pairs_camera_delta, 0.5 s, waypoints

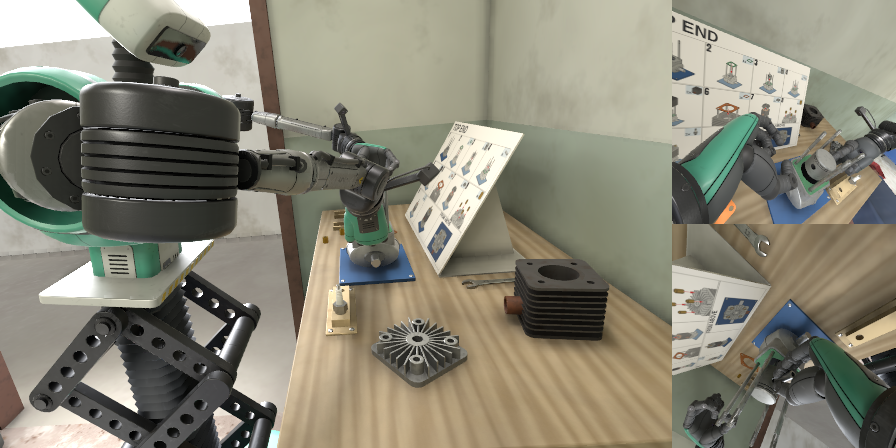R 70 -19 760, 1 -24 97, 18 95 24, 3, tips 16 38 124, 24 53 125, 6 58 125, -10 43 57, -22 42 51. L 91 -113 902, -12 72 -68, -98 3 20, 13, tips 17 -27 106, 17 -67 108, 6 -44 74, -10 -40 66, -22 -39 59. Base. Camera 347, -9 -95 -30

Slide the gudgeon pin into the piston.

R: position x=+1 y=-3 z=+3 rotation rx=+0.0 ry=+0.0 rz=+0.1 grip=-1 thumb thumb_x=-2 thumb_y=+0 thumb_z=+0 index index_x=+0 index_y=+1 index_z=+0 middle middle_x=+0 middle_y=-2 middle_z=-1 ring ring_x=+0 ring_y=-2 ring_z=+4 little little_x=+1 little_y=-2 little_z=+4 | L: position x=+0 y=+0 z=+0 grip=+1 thumb thumb_x=+0 thumb_y=+1 thumb_z=+0 index index_x=+0 index_y=+0 index_z=+0 middle middle_x=+0 middle_y=+0 middle_z=+0 ring ring_x=+0 ring_y=+0 ring_z=+0 little little_x=+0 little_y=+0 little_z=-1 | base forward=+0 left=+0 turn_left=+0.0
